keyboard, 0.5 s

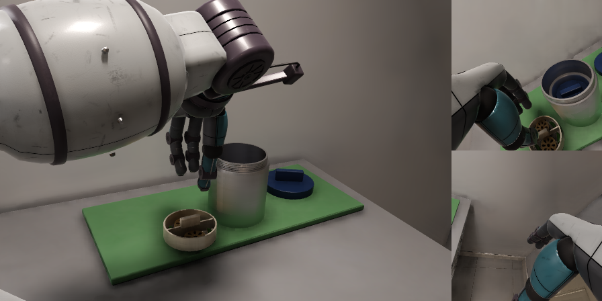R 585 94 578, 0 100 0, -2 0 100, 119, tips 21 -14 152, 30 130 154, 6 130 155. L -34 284 590, -2 100 4, 47 5 -88, 37, tips 21 -29 154, 29 -86 155, 6 -85 154. Base. Camera 423, 2 39 92, 100 -5 0

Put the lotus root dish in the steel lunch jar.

L> a2 f42 s2 x14 thumb 1 -3 -1 index 0 4 -1 middle 0 2 -1
